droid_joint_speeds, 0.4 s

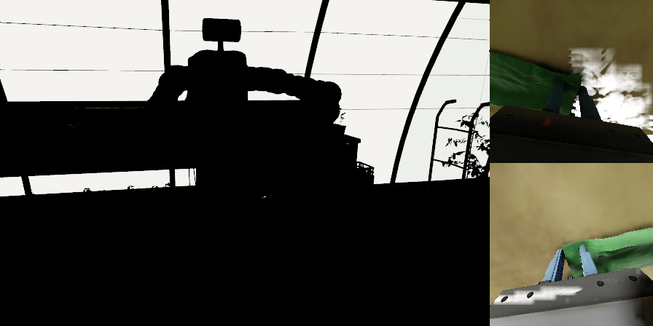R joints 77 14 -100 57 98 -67 -49, 955 14 815, -6 21 -98, -100 1 6, 29. L joints 84 21 -114 61 111 -60 -56, 955 100 815, -6 -21 -98, 100 0 -6, 30. Torso joints 755. Base. Camera 2051 -315 1282, -95 22 -23, 22 97 1

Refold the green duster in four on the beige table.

[0.00, 0.00, 0.01, 0.01, 0.02, -0.04, 0.01, 0.80, 0.00, 0.01, 0.01, 0.03, 0.01, -0.02, 0.01, 0.81, 0.000, 0.000, 0.000, 0.000]
